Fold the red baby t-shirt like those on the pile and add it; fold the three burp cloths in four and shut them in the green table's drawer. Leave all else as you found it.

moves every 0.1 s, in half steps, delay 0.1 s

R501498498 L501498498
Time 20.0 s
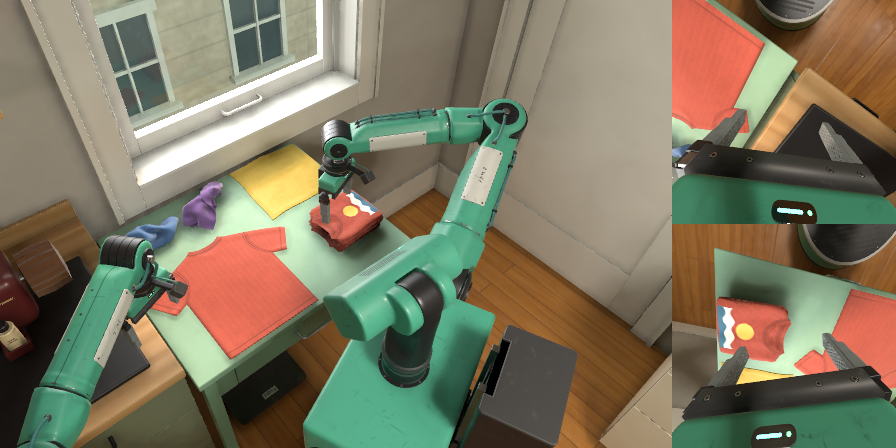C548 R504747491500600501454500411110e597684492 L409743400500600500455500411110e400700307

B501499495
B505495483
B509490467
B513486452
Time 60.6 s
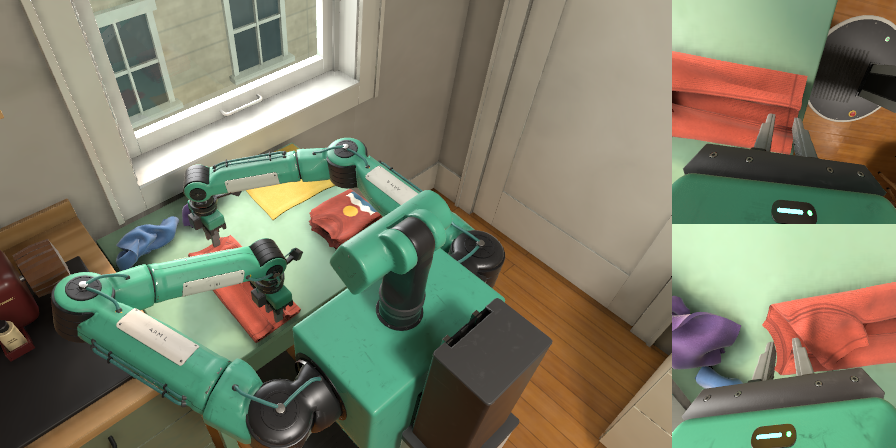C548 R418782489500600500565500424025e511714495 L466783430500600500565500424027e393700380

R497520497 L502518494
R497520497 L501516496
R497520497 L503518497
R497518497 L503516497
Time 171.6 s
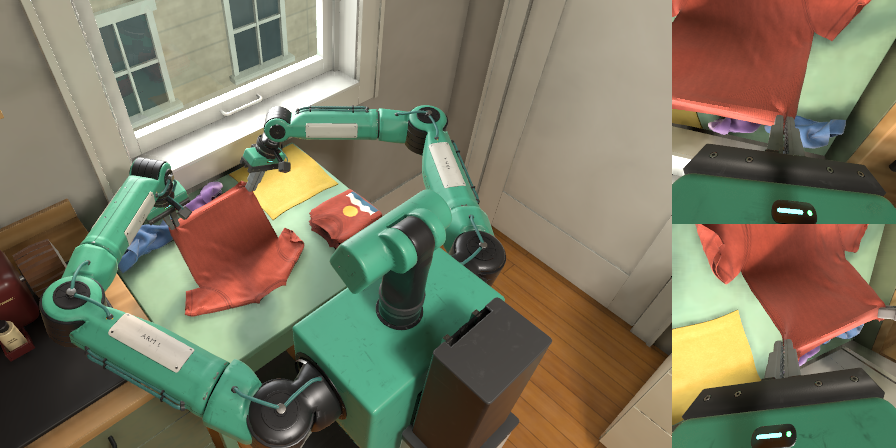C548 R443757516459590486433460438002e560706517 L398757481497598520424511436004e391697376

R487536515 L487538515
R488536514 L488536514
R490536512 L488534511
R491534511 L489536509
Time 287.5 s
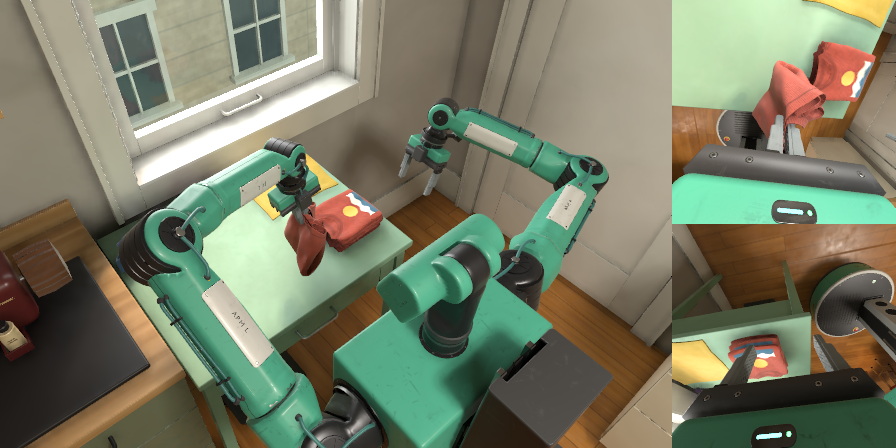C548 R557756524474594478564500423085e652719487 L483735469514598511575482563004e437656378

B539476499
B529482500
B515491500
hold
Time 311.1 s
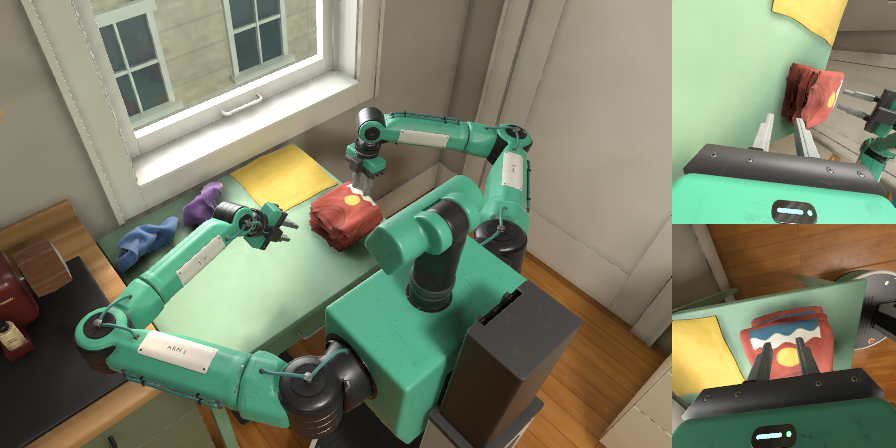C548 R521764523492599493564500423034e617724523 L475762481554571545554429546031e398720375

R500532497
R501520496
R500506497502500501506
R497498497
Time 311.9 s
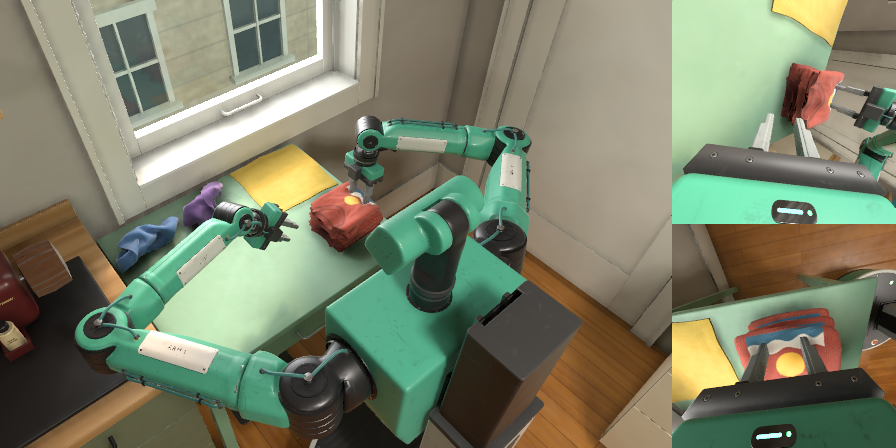C548 R520769522492599493564500423047e616725523 L475762481554571545554430546031e398721375

R473452485500500500507
R469444484
R469442484
R479462488
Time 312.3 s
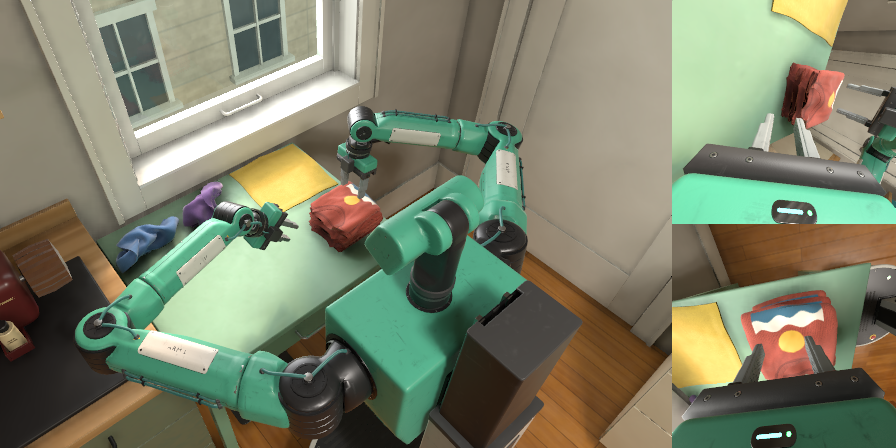C548 R514760520492599493564500423060e610722525 L475762481554571545554429546031e398720375

R494486495
hold
hold
R492496504500500500497 L489496501502506507500
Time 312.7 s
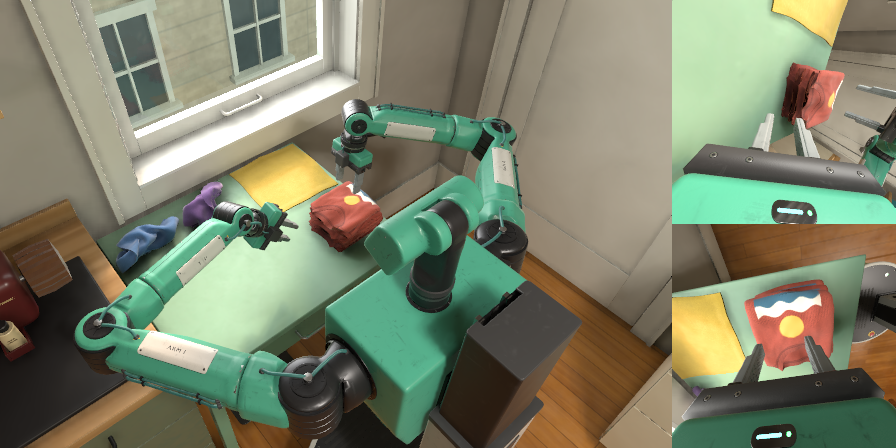C548 R511755519492599493564500423060e607720525 L475762481554571545554429546031e398720375

R482494509502500501495 L478494505504512517500
R478492510 L474494507505514519500
R478492510502500504500 L475494505505514519500
R478494510 L475494505503514518500
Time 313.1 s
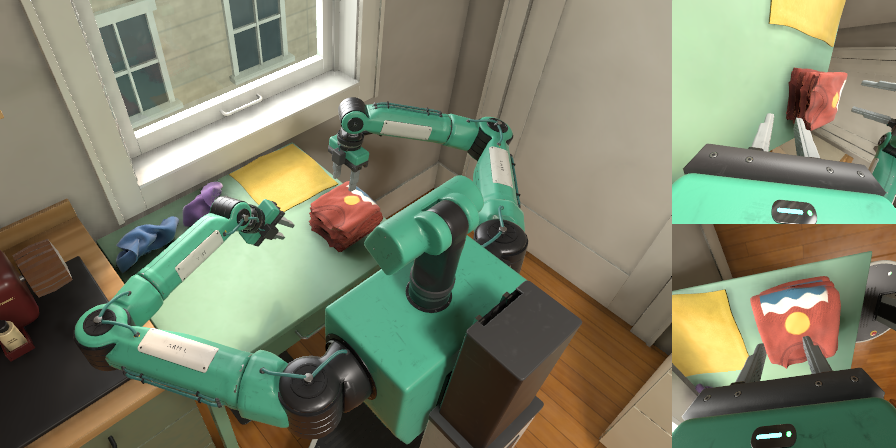C548 R508754520491599494564501423055e604720526 L471762482550575543564434540031e398719376

R477494509502500504495e482492503 L475494505503514518500
R475494511e479494503 L474494507503514518500e503482513
R477494509500500503500e475500502 L474496507503514518500
R475496511502500504500 L476496506503514518500
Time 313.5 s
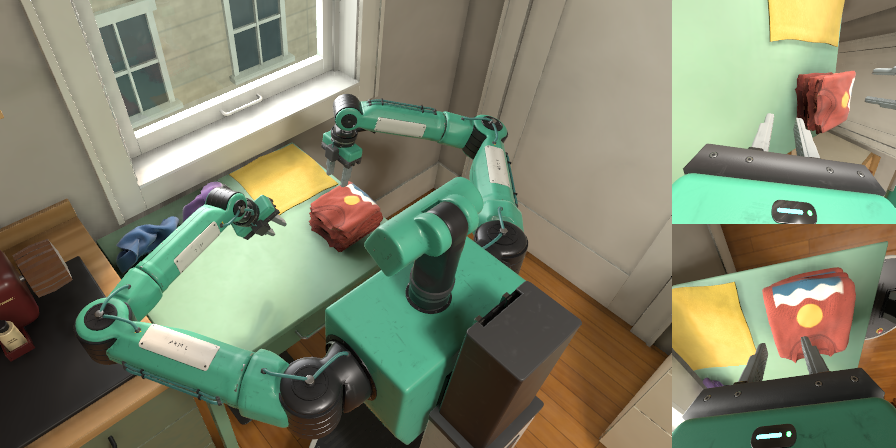C548 R503753523489599494564503423050e600719526 L465761483544580540576443531031e399715378

R475498511502500504495 L476498506503514518500
R474496509501500506500 L476494506503514518500
R474496509 L476494506504514517500
R473496511502500504500 L476496506503514515500
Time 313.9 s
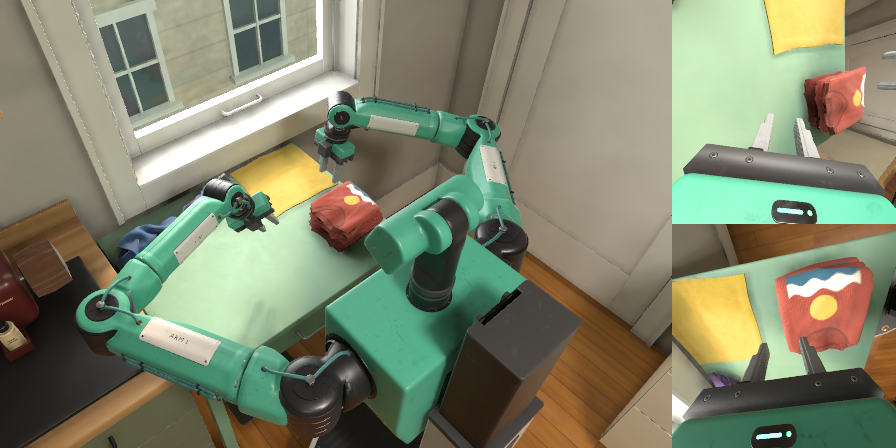C548 R498753526486599495564505423045e596719527 L460760485537585537586453521031e400712380

R471496510502500504495 L475496508503514515500
R472496508501500506500 L475496508502514517500
R471496510501500506500 L476496506502514517500
R468498510501502506500 L476498506501514514500
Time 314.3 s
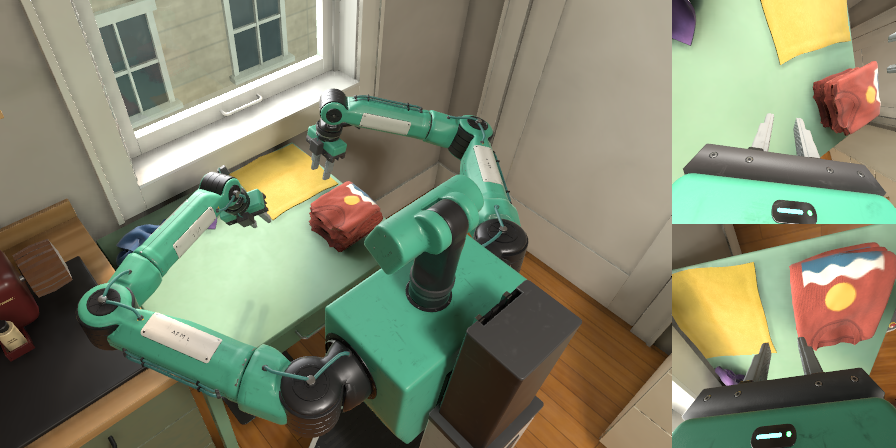C548 R491752528483598495564507424040e591720527 L454760487530589535593464511031e401710382

R464500509502500507500 L476498506501514514500
R461500509502500507500 L476498506501514514500
R460500511499500507497 L478496508501514514500
R457500511501500508500 L478498508500514513500
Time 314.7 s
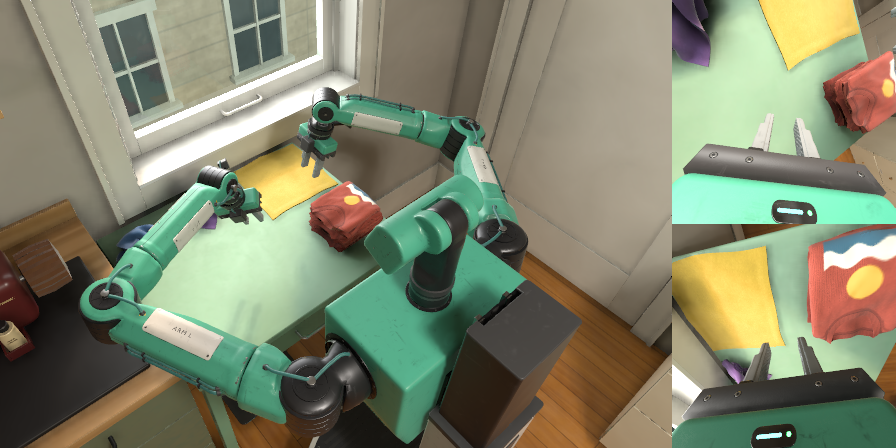C548 R484753531478598496563511423040e586720527 L449760489524591533597474500031e401708384

R455502510501500508500e466502497 L477498509500514513500
R451504509501500508500e464502496 L477498509500514513500
R450504510499502510500e461502496 L477498509500514513500
R448504509499502510500e463508495 L480500509500516513500
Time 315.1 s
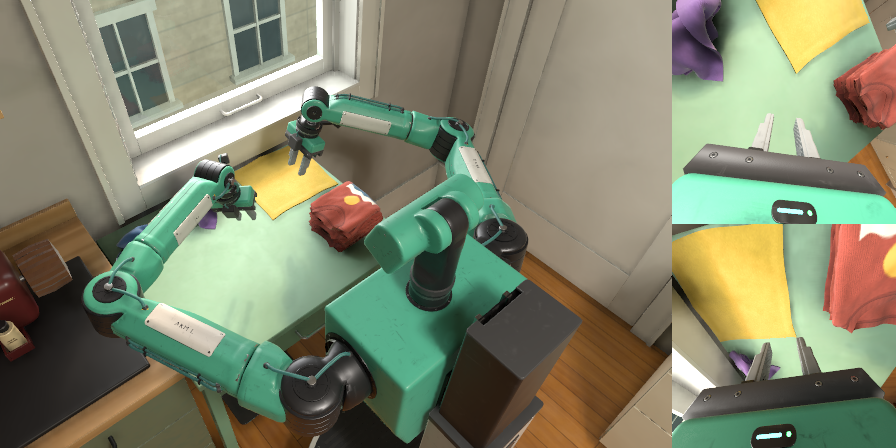C548 R474754534473596495563514423037e579721526 L444760491519593530598484490031e403707386

R448504509499500510497 L480498509500516513500
R448502509499500510497 L478496508500514513500
R448504509501500511500 L478498508500514513500
R450504507501500511500 L480500509500514513500
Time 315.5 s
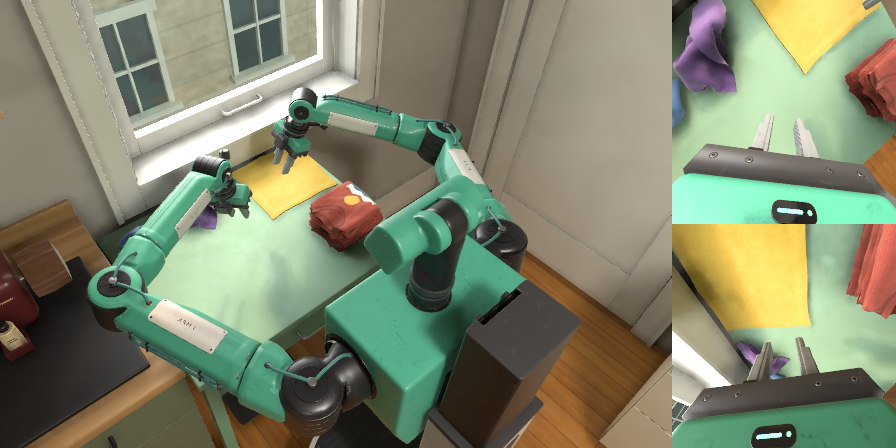C548 R462755536466594494561518423034e571722525 L439760494513595528597493478031e404706389

R452506507499500510500 L480498509498514512500
R452504507499500510500 L477498509498516512500
R451504509499500510500 L475500511500516513500
R444504508501500511497 L470500514499520517500
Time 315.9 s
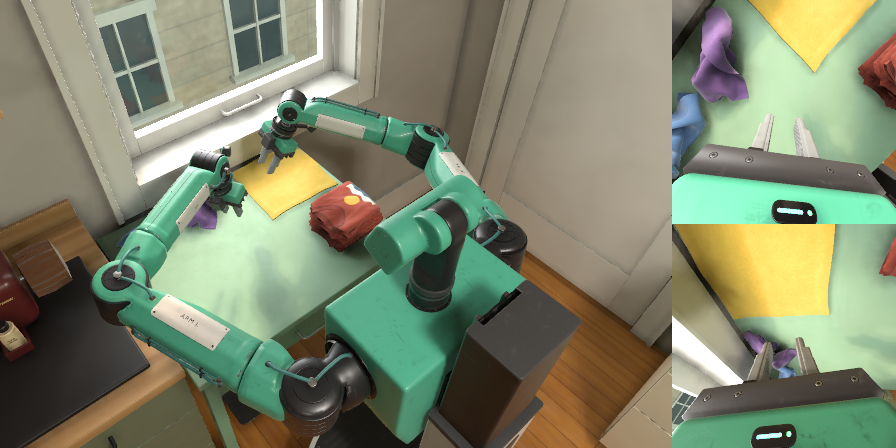C548 R451757538459591494560522423034e563724523 L434760496508596526594501467031e405705391

R438506508500502513496 L463500519498526522500
R450506507499502510500 L458502522496530523500
R468504504501500506500 L459502521495530522500
R486500501 L459502521495530522500e520492532
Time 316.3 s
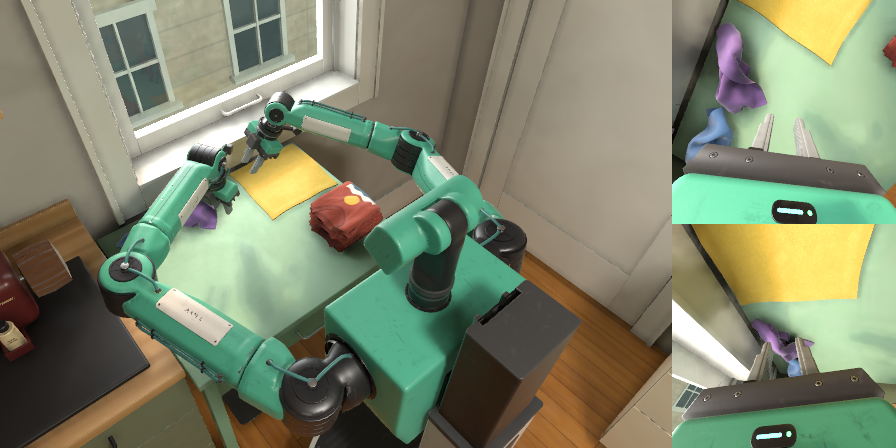C548 R439758540452588493558526422034e554726520 L426761500498597523586514450031e408704396

R497498497500500503500 L461502522493530520500
L460502524492530519500
L464504522493528518500
L477502512495516512500
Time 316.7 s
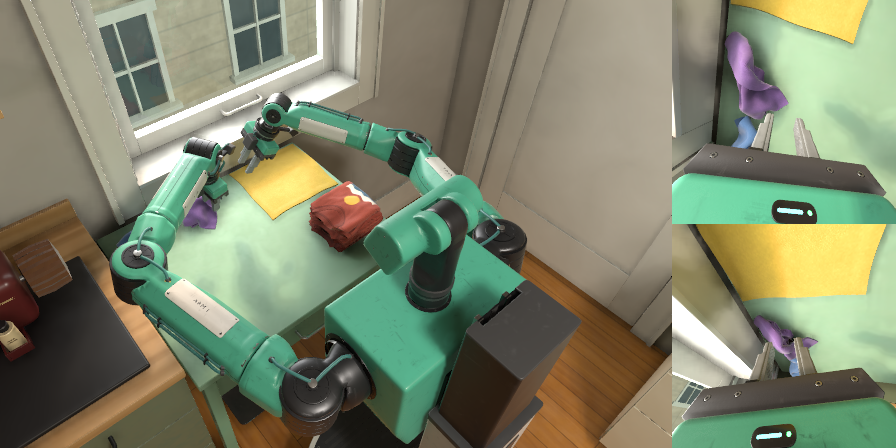C548 R437759541451587494557527423030e552727519 L417762506488597519569522431031e412702402

L493500502
L500496497502500501500
hold
L501498498
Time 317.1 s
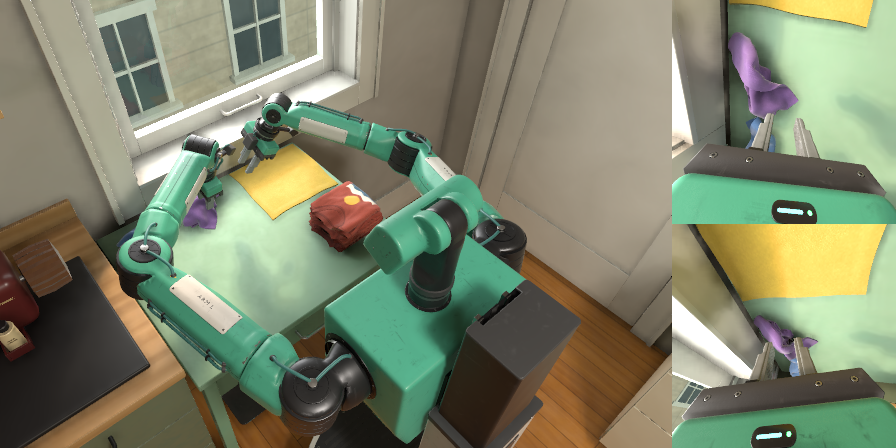C548 R437759541451587493558527423030e552727519 L413762507485597518563524426031e413702404

hold
R503498500
L502498501
hold
L501498498
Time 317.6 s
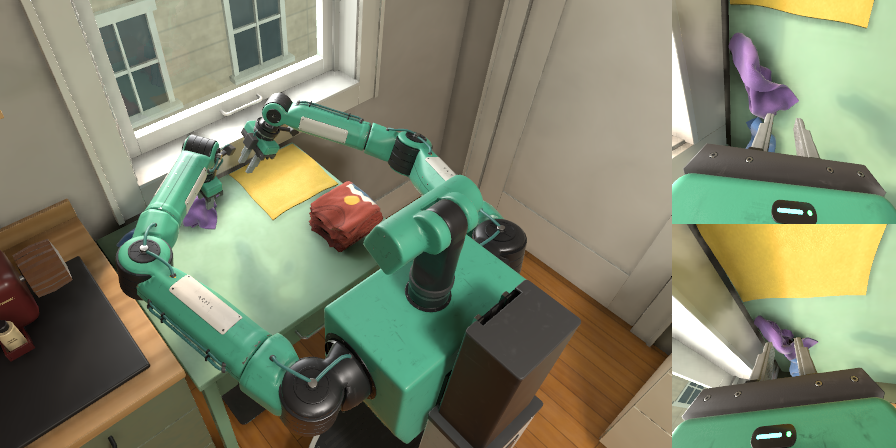C548 R437759541451587494557527423030e553727519 L413762508484597519563524426031e413702404

hold
hold
R515494494497500500500e507498504 L502518501494500495500
R528490492494498501503e522498508 L502540507488500490497
R535490493493498502500 L502548510486500488500
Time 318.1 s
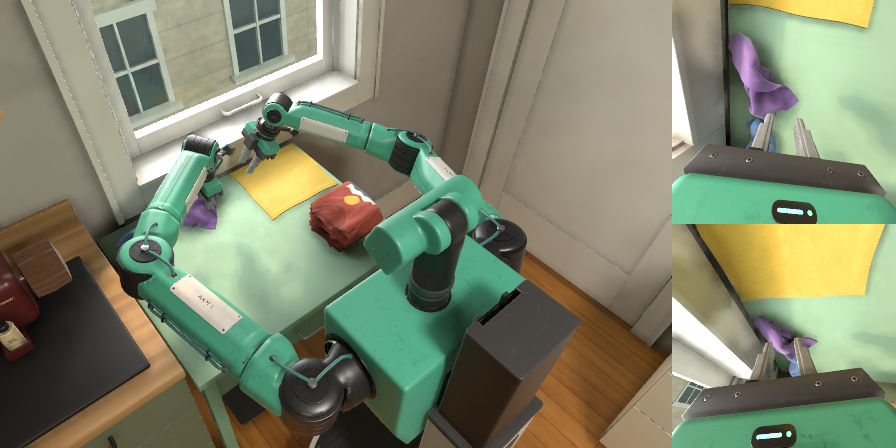C548 R437759541451587493558527423030e554727520 L413763508485597518563524426031e414703405

R533492491493498502500 L501544508488500490500
R533490488494498501500 L498542506491500492500
R532488487494498501504 L499540504492500494500
R533490489492498501500 L497540503492500494500
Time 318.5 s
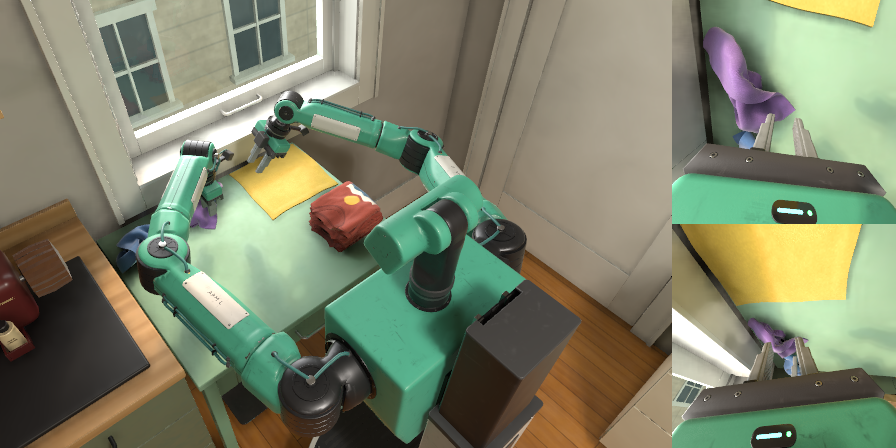C548 R444757539450586488558523422033e561727522 L413773510493599508564510424028e419710412

R532492490492498501500 L499538504494500495497
R533492491494498501500 L499536502495500496500
R533490489494498501503 L499534502495500496500
R533488488493498502500 L499534502
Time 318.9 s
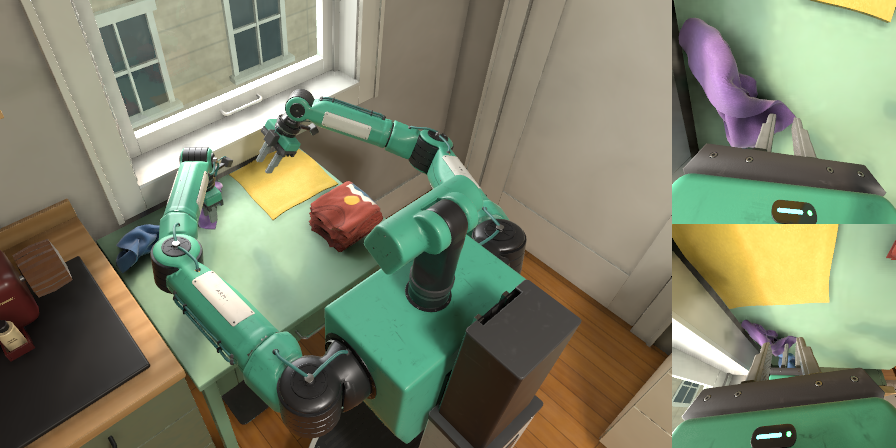C548 R452755537450585483559520422037e568729524 L413783511498600502565503424025e423716417

R529490490493498502500 L500532500498502499500
R519494493 L498518499498500499500
L500506497
hold
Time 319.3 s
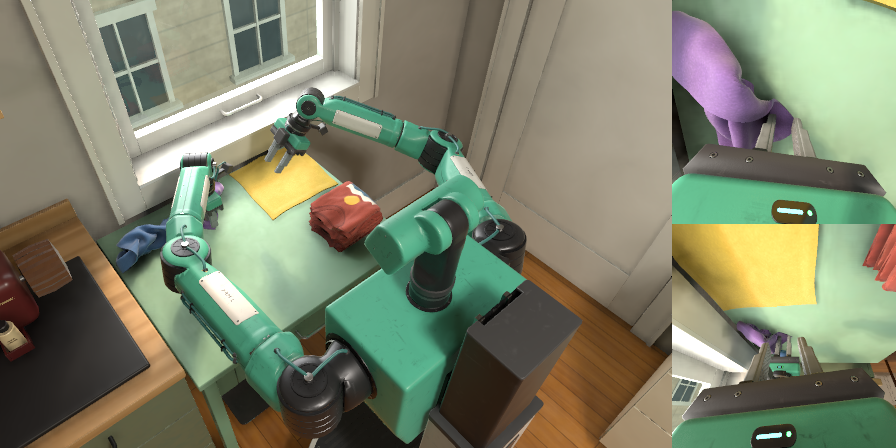C548 R458753535449583479560517422040e574730525 L412788512500600500565500424024e426720420

hold
hold
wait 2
L500506497500500500495
L498506499
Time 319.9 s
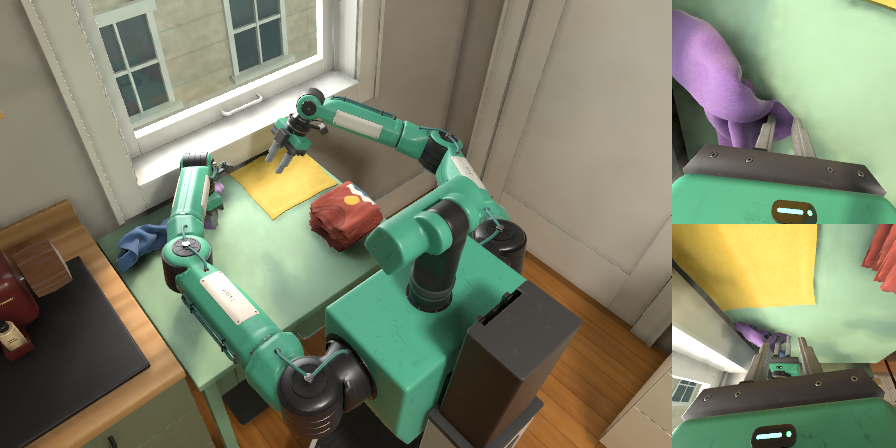C548 R458753535449583479560517422040e574730525 L412789512500600500565500424024e427720420

L497506500501500498491
L497506500
L497504500500500500496
L497504500
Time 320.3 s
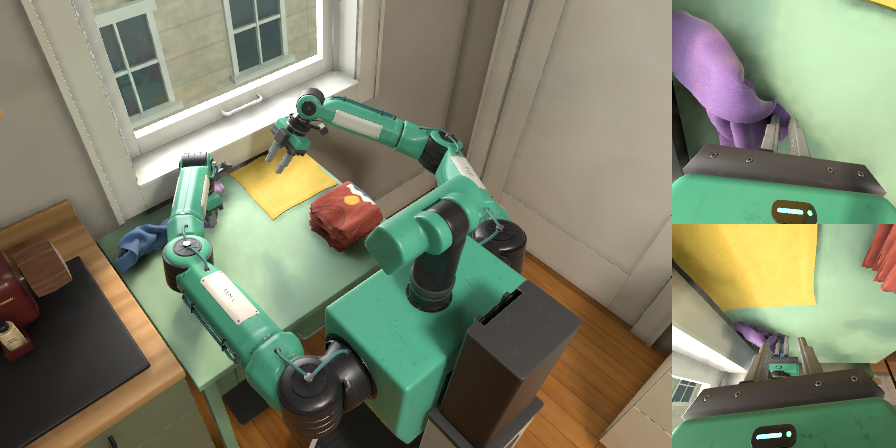C548 R458753535449583479560517422040e574730525 L412789513500600501565500424014e427721421

L497506500500500500495
L496506502500500500495
L496504502
hold
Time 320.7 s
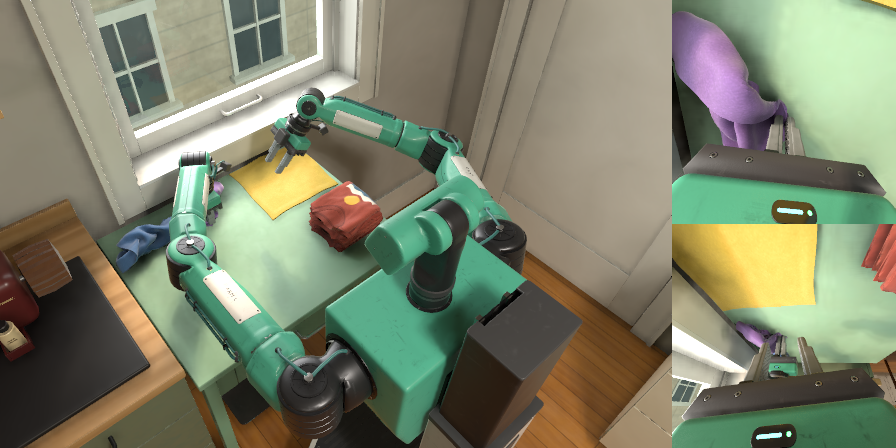C548 R458753535449583479560517422040e574730525 L411789513500600500565500424005e429721422

hold
L498504496500500500490
hold
hold
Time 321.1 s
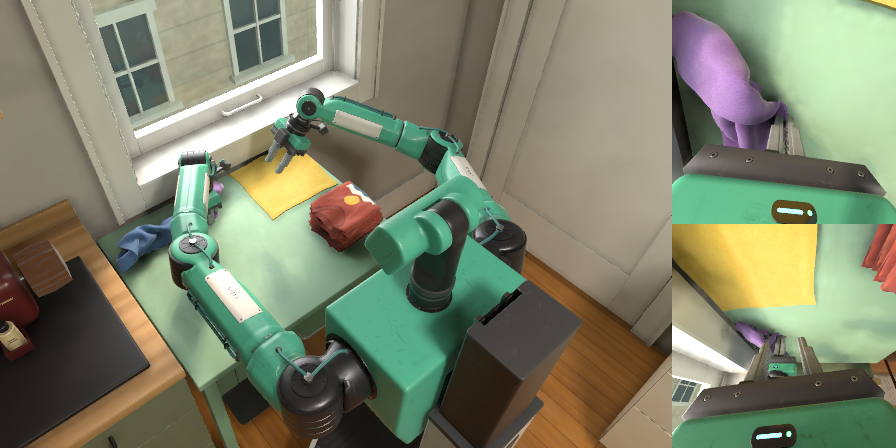C548 R458753536449583479560517422040e574730525 L411789514500600500565500424004e429721423

L502492494
L505476494
L508462491
L509450489
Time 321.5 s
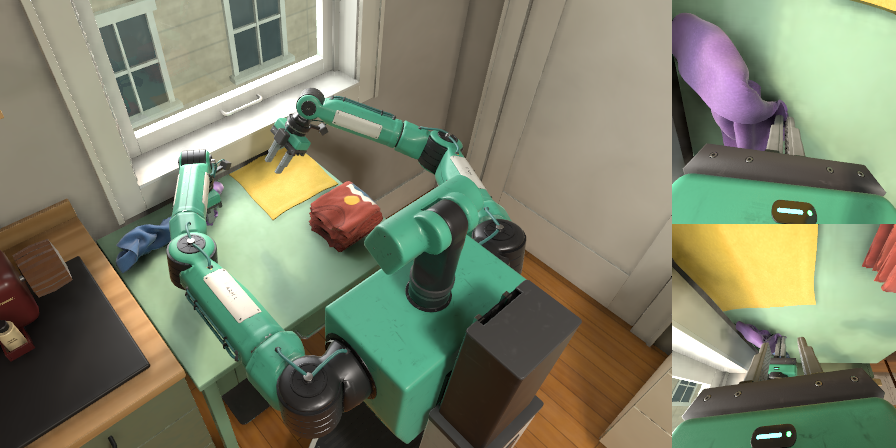C548 R458754536449583479560517422040e574730525 L411787514500600500565500424004e428720422

L510442488
L510434488502500501500
L513428487503500503500
L514420486505500504500
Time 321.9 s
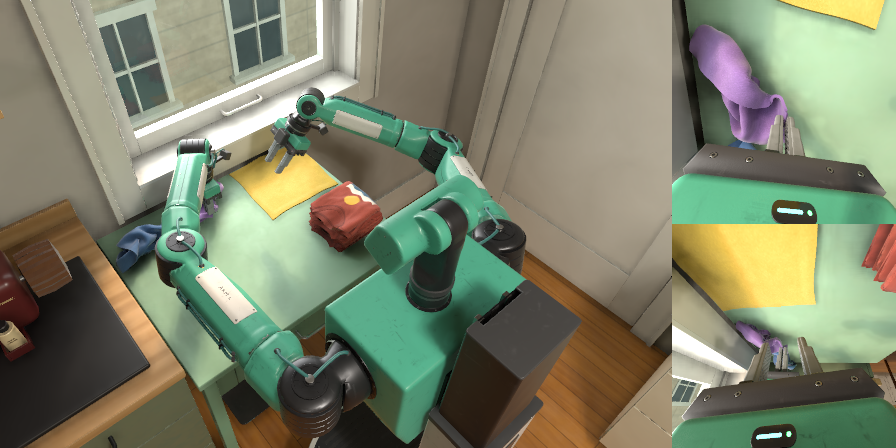C548 R458753536449583479560517422040e574730525 L413775512499600501565501424004e425713418

L514414483505500504500
R502496494498500499503 L515412482505500504500
R505496491497500500500 L517410480506500502500
R506496487 L518412479506500502500
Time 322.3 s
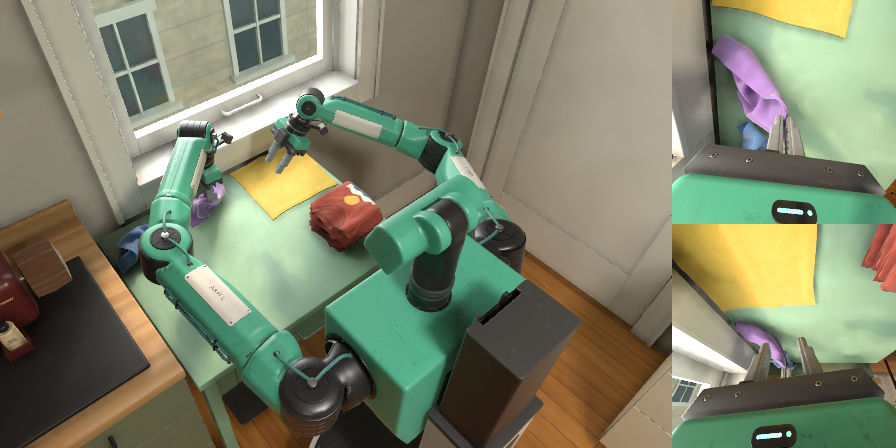C548 R458753535449583478560516422042e574730525 L416757509496600504565506424004e420702413

R508496484497498500500 L519412477506500502500
R509494479496498502500 L520410473506500502500e493450474
R512494476496498502500 L523410467507502504500
R515494473494498501503 L525406464509500502500
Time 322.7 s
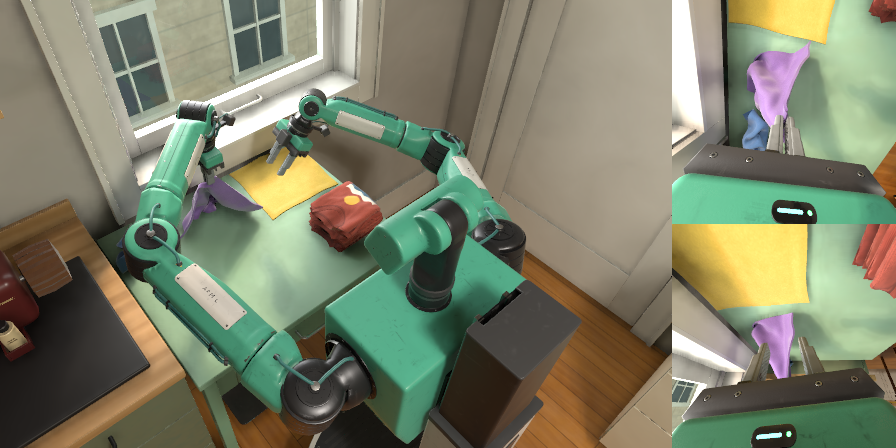C548 R460753532449582476560515422043e576731525 L420738505494599509564511424004e418692406

R516492472494498501500 L528410461510500498500
R516492469493498502500e517502501 L526418459508500496500
R517494464492498504500 L527426458508500496500
R521492463493498502500 L529436456507502498500
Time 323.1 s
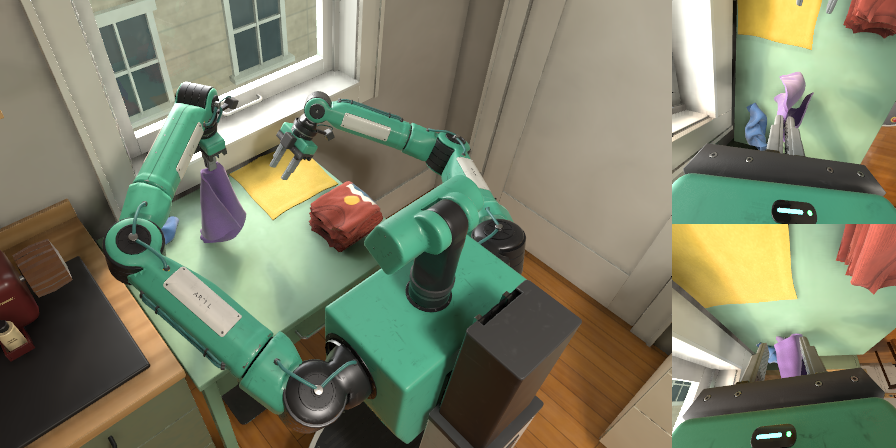C548 R463752527448581472561512422046e580732525 L426719497494599516564516425004e415682397

R523492460492498501500 L530446455505502497500
R522490458490498502503 L531454453504500495500
R523490457490498502500 L531460453502500494500
R526490454490496502500 L531464453502500494500
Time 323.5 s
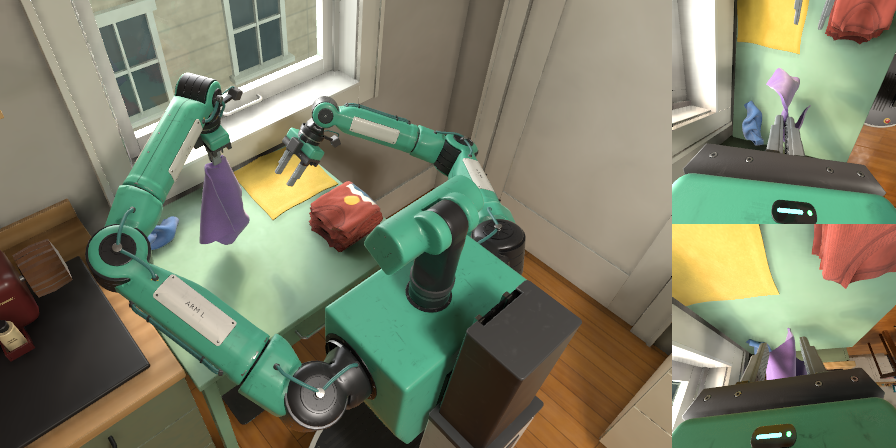C548 R467750519447578466562508422049e585733525 L432707488496598521564518426004e412677389

R526490454489496504500 L533468452504500495500
R525490451487498503500 L534472447504500495500
R528490448487496503500e525506498 L535478446504502495500
R527490449490496502500 L532484449
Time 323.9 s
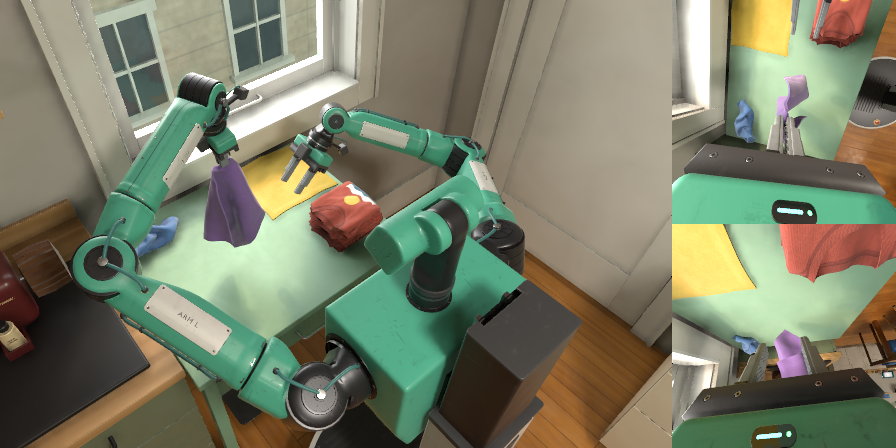C548 R473749509446574459563503423049e591736525 L439700478500597523565518426004e409675381

R517494467493498502500 L520492467500500497500
R506496490
hold
hold
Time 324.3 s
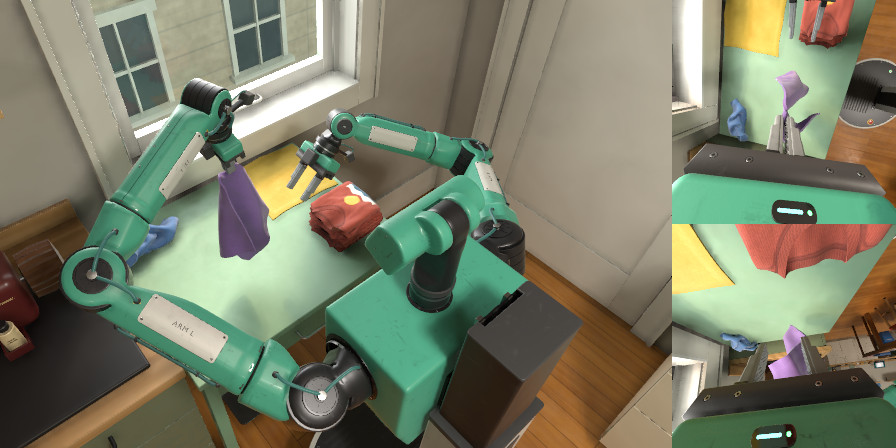C548 R477747502446571455564500423049e595737525 L444698471502597524565517426004e408675376

hold
hold
L501496496
L499496494
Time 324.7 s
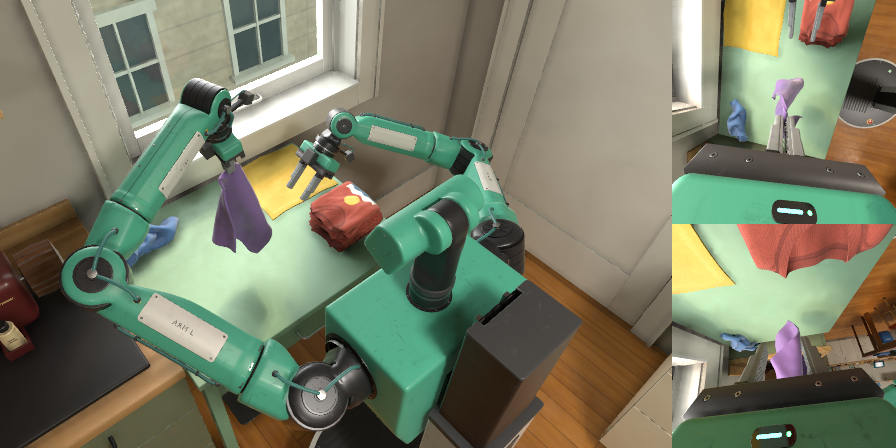C548 R476747502446571454564500423049e595737525 L444699471502597524565517426004e408675376

R500498497
hold
hold
hold
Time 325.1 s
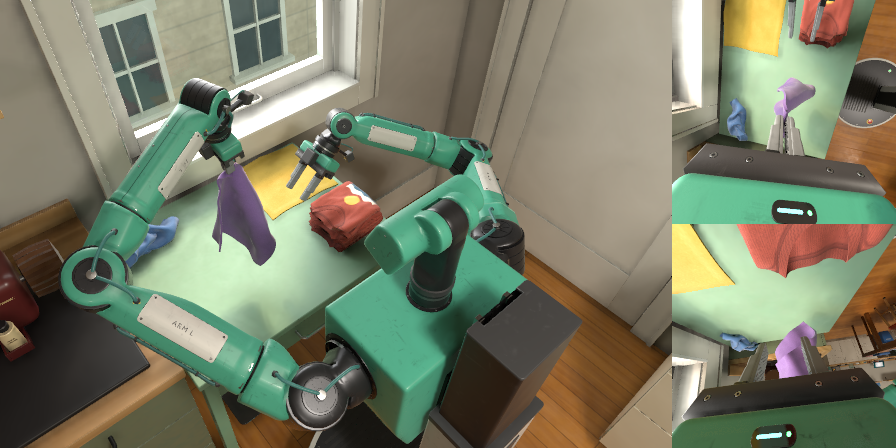C548 R476747502446571454564500423049e594737525 L444698470502597524565517426004e408675376

hold
hold
hold
hold
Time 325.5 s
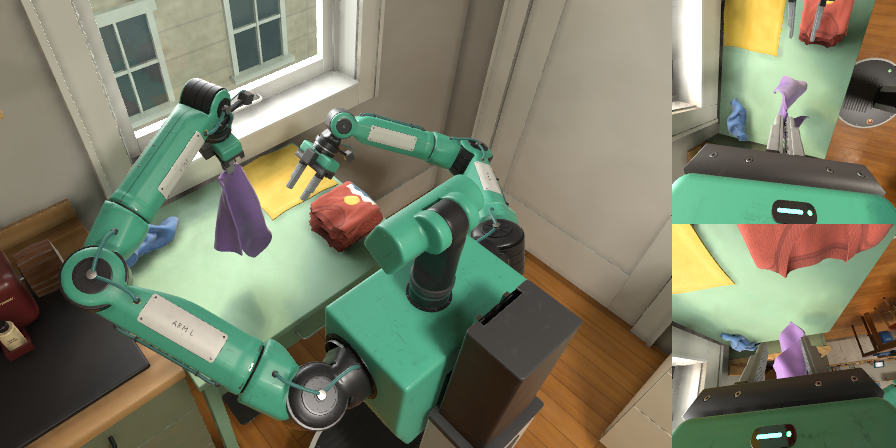C548 R476747502446571454564500423049e594737525 L444698471502597524565517426004e408675376

hold
hold
hold
hold
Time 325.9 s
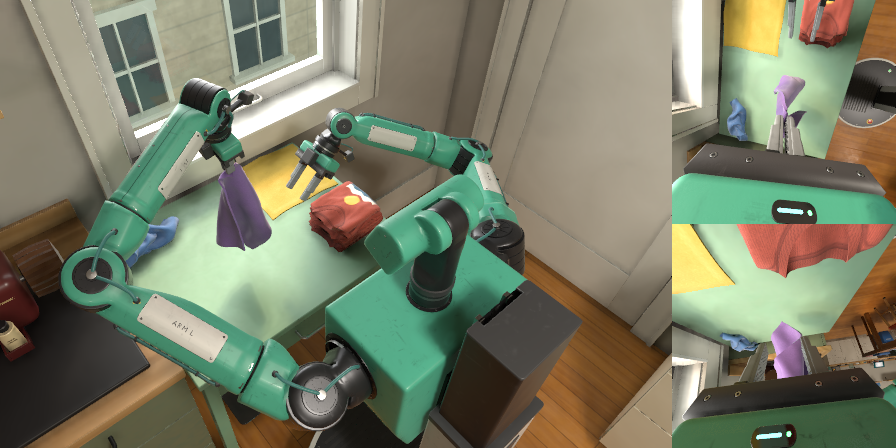C548 R476747502446571454564500423049e594737525 L444698471502597524565517426004e408675376

hold
hold
hold
hold
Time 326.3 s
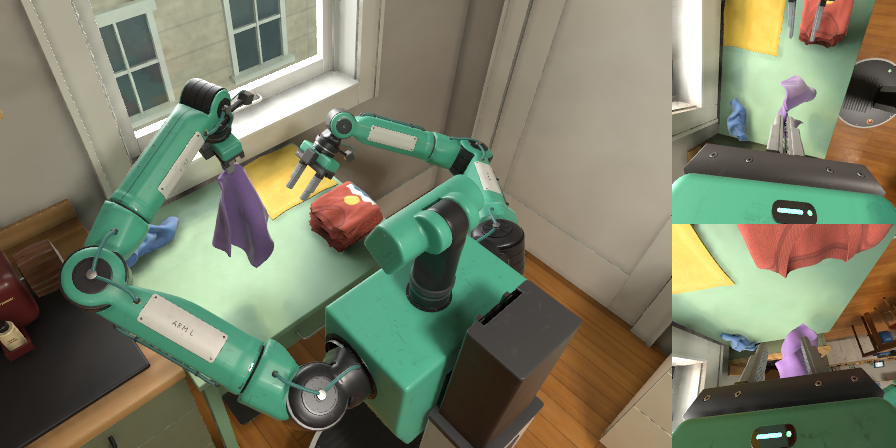C548 R476747502446571454564500423049e594737525 L444698471502597524565517426004e408675376

hold
hold
hold
hold
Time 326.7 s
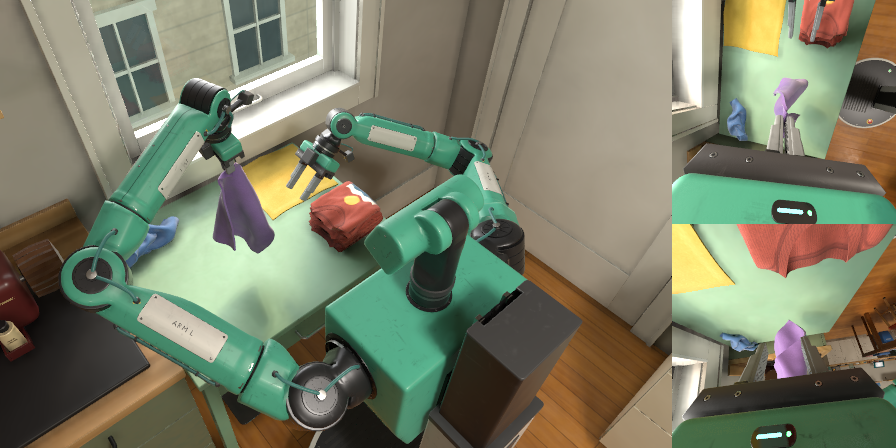C548 R476747502446571454564500423049e594737525 L444698471502597524565517426004e408675376

hold
hold
hold
hold
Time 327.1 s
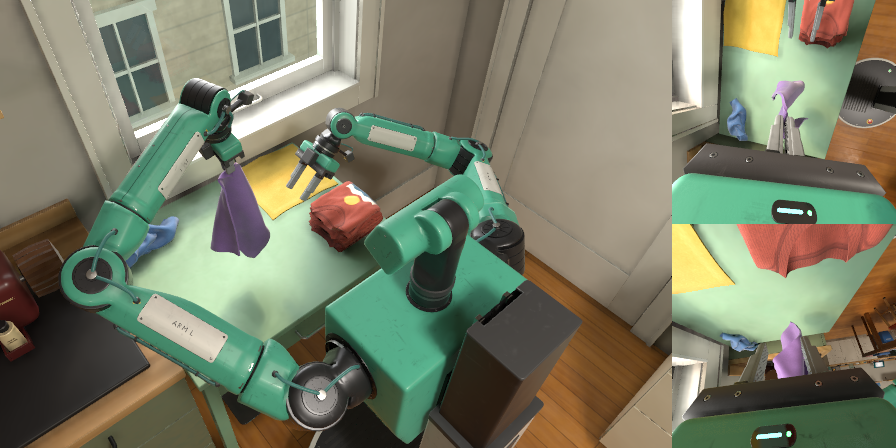C548 R476747502446571454564500423049e594737525 L444698471502597524565517426004e408675376

hold
hold
hold
hold
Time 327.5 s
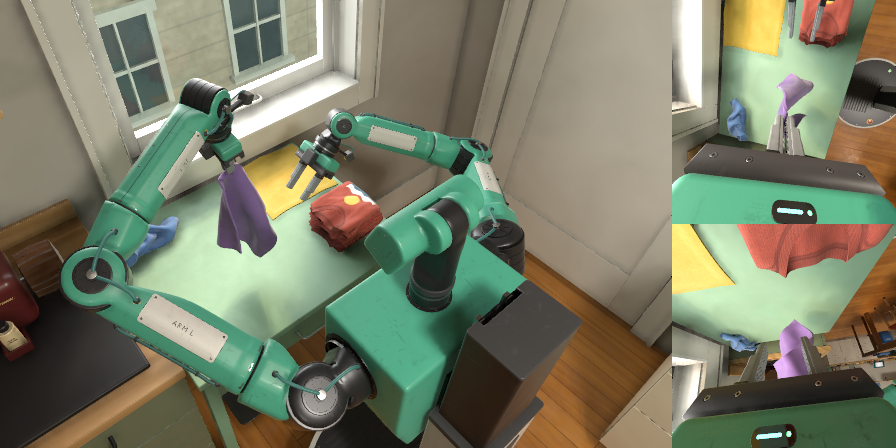C548 R476747502446571454564500423049e594737525 L444698471502597524565517426004e408675376

hold
hold
hold
hold
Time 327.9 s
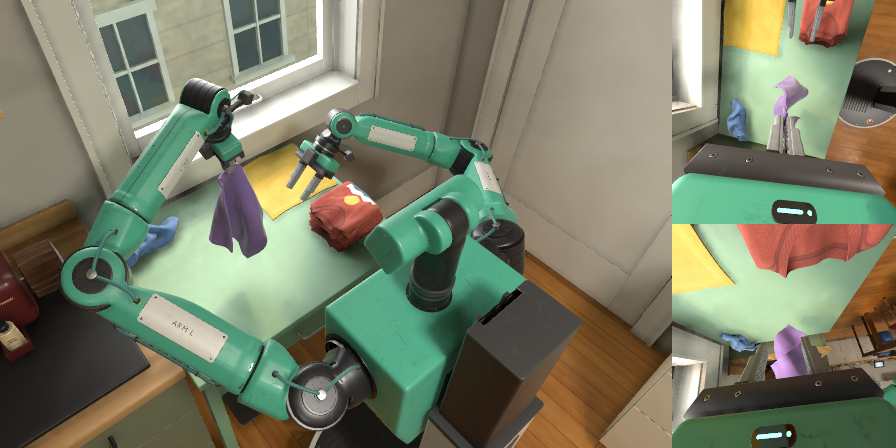C548 R476747502446571454564500423049e594737525 L444698471502597524565517426004e408675376

hold
hold
hold
hold
